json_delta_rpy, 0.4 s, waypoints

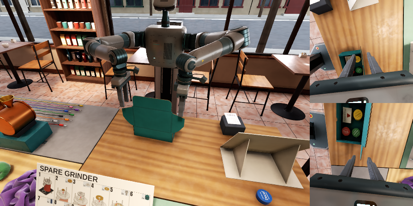R 682 -80 250, 0 0 -100, 100 -1 0, 44. L 680 240 249, 0 0 -100, 100 2 0, 43. Base. Camera 1369 303 756, -80 -24 -56, -28 96 -1

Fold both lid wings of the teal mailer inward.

{"right": {"position": {"x": 1.0, "y": 0.1, "z": -47.3}, "rotation": {"roll": 0.0, "pitch": 0.1, "yaw": -0.5}, "grip": 0.02}, "left": {"position": {"x": -0.5, "y": 0.8, "z": -47.5}, "rotation": {"roll": -0.2, "pitch": 0.2, "yaw": 0.9}, "grip": 0.01}, "base": {"forward": 0.1, "left": 0.1, "turn_left": 0.0}}
